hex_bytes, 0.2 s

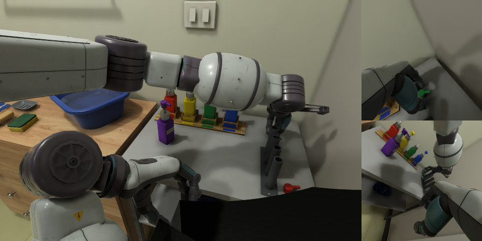R -19 395 248, 35 92 -17, 68 -12 72, 50, tips 22 23 154, 30 93 155, 6 93 154. L 341 480 597, 0 100 -1, -29 -1 -96, 32, tips 21 -31 153, 30 -84 154, 6 -84 154. Base. Camera 1306, -1 57 82, 100 2 0

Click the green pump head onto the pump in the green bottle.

8008008008008008009498008008008008008008008008008037F080981F7EA7FCC3380B7CE800800814800800800800800800800
